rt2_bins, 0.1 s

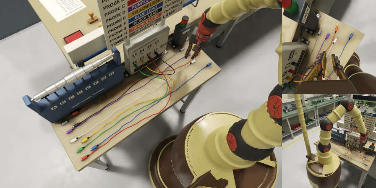R 470 -227 137, 9 0 -100, -87 -49 -8, 19. Camera 146 345 986, 32 -25 -92, -58 -81 2

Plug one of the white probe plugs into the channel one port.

0 127 121 123 129 127 114 218
